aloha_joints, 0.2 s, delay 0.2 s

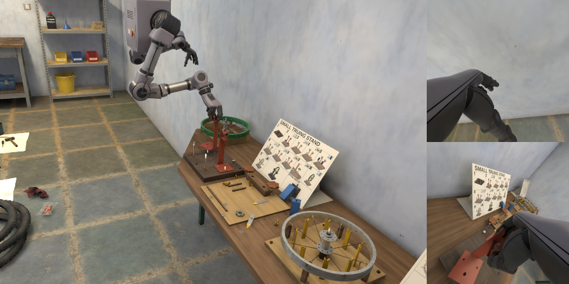R joints -29 -3 129 -36 -84 67, 251 -356 245, 1 1 -100, 35 -94 0, 36, tips 15 21 124, 23 72 126, 5 72 126, -12 43 55, -28 41 51. L joints -5 38 126 17 -86 41, 440 420 362, 0 0 -100, -93 -38 0, 96, tips 15 12 123, 26 -105 124, 5 -106 125, -16 -106 122, -40 -102 103. Torso joints 678. Base. Camera -505 -1798 871, 42 80 -42, 90 -44 6
[-0.081, 0.669, 2.207, 0.289, -1.502, 0.719, 1.00, 0.015, 0.012, 0.123, 0.026, -0.105, 0.124, 0.005, -0.106, 0.125, -0.016, -0.106, 0.122, -0.040, -0.102, 0.103, -0.513, -0.053, 2.249, -0.633, -1.471, 1.164, 0.38, 0.015, 0.021, 0.124, 0.023, 0.072, 0.126, 0.005, 0.072, 0.126, -0.012, 0.043, 0.055, -0.028, 0.041, 0.051, 0.678, 0.000, 0.000, 0.000]

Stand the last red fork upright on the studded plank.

[-0.080, 0.667, 2.206, 0.289, -1.503, 0.717, 1.00, 0.015, 0.012, 0.123, 0.026, -0.105, 0.124, 0.005, -0.106, 0.125, -0.016, -0.106, 0.122, -0.040, -0.102, 0.103, -0.432, -0.060, 2.179, -0.699, -1.680, 1.418, 0.22, 0.019, 0.056, 0.112, 0.021, 0.053, 0.120, 0.005, 0.054, 0.119, -0.012, 0.042, 0.056, -0.028, 0.041, 0.051, 0.678, 0.000, 0.000, 0.000]
